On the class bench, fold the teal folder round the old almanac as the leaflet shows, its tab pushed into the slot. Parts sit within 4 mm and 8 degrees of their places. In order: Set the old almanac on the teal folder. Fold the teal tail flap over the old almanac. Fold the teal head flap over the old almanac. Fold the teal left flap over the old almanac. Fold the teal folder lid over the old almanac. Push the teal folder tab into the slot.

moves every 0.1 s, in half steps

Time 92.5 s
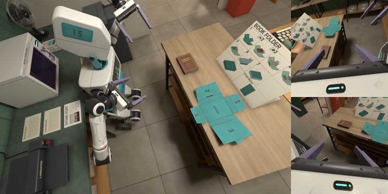C564 R467650334549561562564522427128e420668248 L476630410551563441418514445128e441641503

hold
R500496500 L500496500
R500486500e500486500 L500486500e500486500
R500472500e496472498 L500472500e500472500
R500460500e503462500 L500460500e500462500
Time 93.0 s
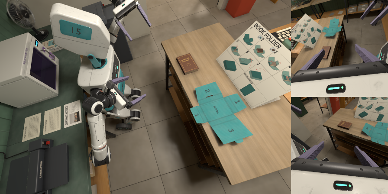C564 R467645334549561562564522427128e421665248 L476625410551563441418514445128e441638502

R500452500e514458504 L500452500e502456496
R500454500e510458502 L500456500e500456497
R500458500e504458502 L500458500e500458500
R500460500e499458498 L500458500e500458500
R500460500e496458498 L500460500e500460500
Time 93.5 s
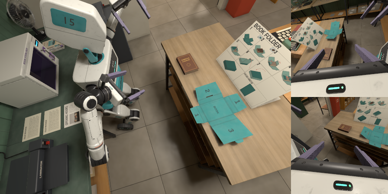C564 R467633334549561562564522427128e423653249 L476613410550563441418514445128e441626502

R500462500e499460498 L500460500e500462500
R500460500e500462500 L500460500e500462500
R500462500e500462500 L500462500e500462500
R500462500e500462500 L500462500e500462500
R500462500e500462500 L500462500e500462500
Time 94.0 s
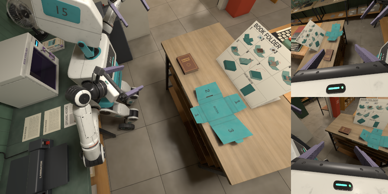C564 R467622334549561562564522427128e423642249 L476602410551563441418514445128e441615502

R500462500e499462498 L500464500e498462501
R500464500e496462498 L500466500e500462503
R500472500e482464494 L500472500e498466507
R500486500e482478494 L500484500e498480504
hold
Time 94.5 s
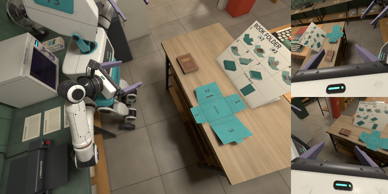C564 R467615334549561562564522427128e420633248 L476595410551563441418514445128e441607503

hold
hold
R500498500
hold
B501500498
B502500492
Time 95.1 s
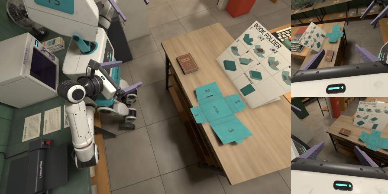C564 R467615334549561562564522427128e420633248 L476595410550563441418514445128e441607502

B505500484
B508500475
L502500499 B510500466
B512499458
R499500498 B515499451
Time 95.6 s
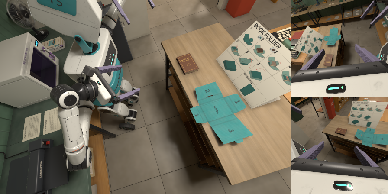C564 R466615325556561556556522420128e410633245 L483595400544563436412514454128e458607496

B517499444
L502500499 B519499438
B520499433
R499500498 B521499428
B522498424
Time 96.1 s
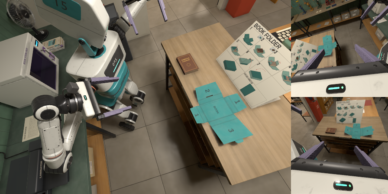C564 R460615307567561541535522409128e386633243 L495595375527563427404514476128e494607474

B523498422
L500500497 B524498420
B524499419
B524499420
B524498421
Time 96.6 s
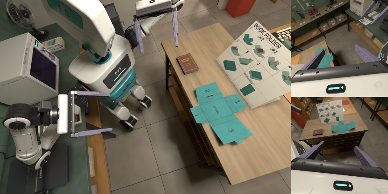C564 R446615287577561519506522403128e356633248 L501595341503563422401514507128e529607436

B524498422
B522498425
B521499430
B520499435
B518499440
